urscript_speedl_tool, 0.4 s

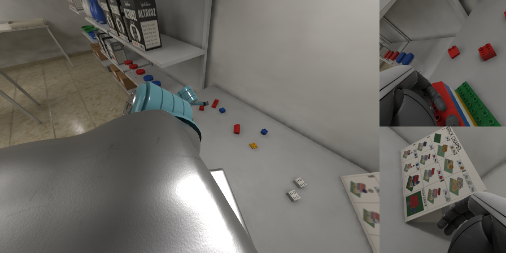R 449 346 -289, 0 100 0, 88 0 48, 51, tips 15 14 124, 21 80 125, 4 79 125. L -21 504 538, 0 100 0, 25 0 -97, 5, tips 23 -31 112, 18 -58 110, 6 -44 74. Base. Head 78 49. Camera 584, 0 75 66, 100 0 0

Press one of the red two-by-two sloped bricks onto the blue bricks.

speedl(in_tool([0.000, 0.000, 0.000, 0.00, 0.00, 0.00]), a=5) # right
rq_move(119) # right
set_thumb([0.000, 0.000, 0.000]) # right
set_index([0.000, 0.000, 0.000]) # right
set_middle([0.000, 0.000, 0.000]) # right
speedl(in_tool([-0.001, -0.002, -0.025, 0.00, 0.00, 0.00]), a=5) # left
rq_move(255) # left
set_thumb([-0.007, -0.021, -0.013]) # left
set_index([0.001, 0.005, -0.004]) # left
set_middle([0.000, 0.000, 0.000]) # left
set_base([0.000, 0.000, 0.000])
set_head([0.00, 0.00])
